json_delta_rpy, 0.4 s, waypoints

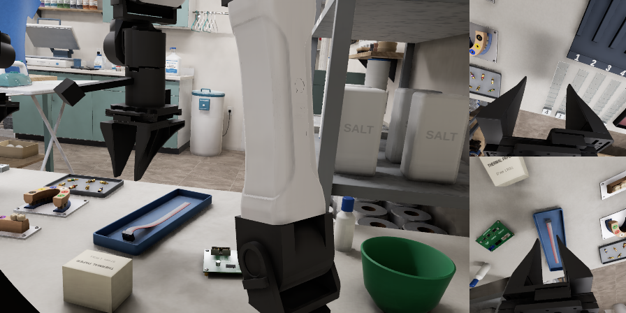R 262 -70 934, 0 -1 -100, 29 96 -1, 32. L 397 295 923, -11 -4 -99, -4 100 -3, 75. Camera -265 -256 1093, 97 6 -23, 8 -99 7

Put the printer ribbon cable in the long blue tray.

{"done": true}
